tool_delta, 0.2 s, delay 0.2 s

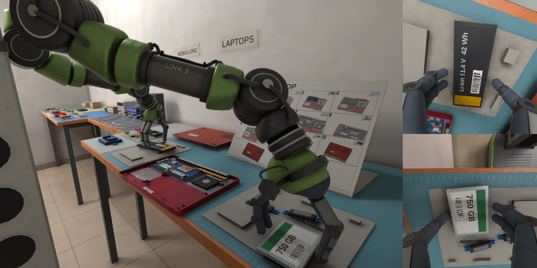R 136 260 318, -2 100 2, -70 -3 71, 79, tips 0 -49 146, 12 48 147, -12 48 147. L -208 246 926, -1 100 -2, 62 2 78, 79, tips 0 49 146, 12 -47 147, -12 -48 147. Base. Camera 1089, -1 24 97, 100 5 0

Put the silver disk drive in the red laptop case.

R501500503500500500490t500507500i500492500m500492500 L500500500500500500501t500500500i500500500m500500500 B500500500
